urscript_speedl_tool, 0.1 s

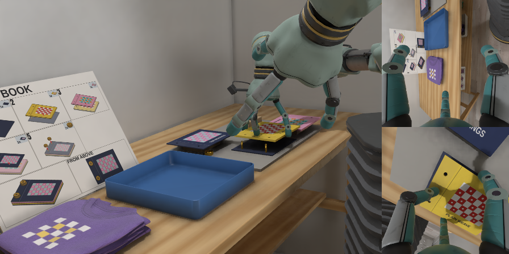R 185 348 1299, -10 99 -13, 56 16 81, 104, tips 0 -23 146, 70 35 148, -70 35 148. L 113 128 648, -25 68 69, 91 41 -8, 142, tips 0 82 147, 71 -41 147, -71 -41 147. Base. Camera 411, -1 24 97, 100 5 0

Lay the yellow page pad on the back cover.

speedl(in_tool([0.009, -0.018, 0.013, -0.07, -0.01, -0.08]), a=5) # right
rq_move(96) # right
set_thumb([0.000, 0.000, 0.000]) # right
set_index([0.000, 0.000, 0.000]) # right
set_middle([0.000, 0.000, 0.000]) # right
speedl(in_tool([0.000, 0.000, 0.000, 0.00, 0.00, 0.00]), a=5) # left
rq_move(0) # left
set_thumb([0.000, 0.000, 0.000]) # left
set_index([0.000, 0.000, 0.000]) # left
set_middle([0.000, 0.000, 0.000]) # left
set_base([0.000, 0.000, 0.00])
